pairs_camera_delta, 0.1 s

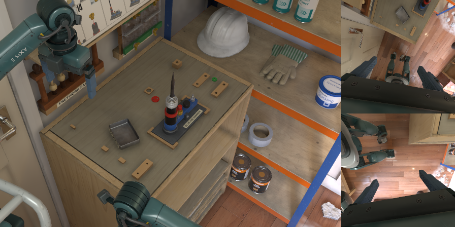R -88 313 990, -4 66 75, 42 -67 61, 110. L -242 -71 1003, -4 65 76, 90 35 -26, 110. Base. Camera 2101, 4 -65 -76

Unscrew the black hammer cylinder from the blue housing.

R: position x=+1 y=+0 z=+0 | L: position x=+1 y=+0 z=+0 rotation rx=+0.0 ry=-0.1 rz=+0.0 | base forward=+6 left=-22 turn_left=+2.3
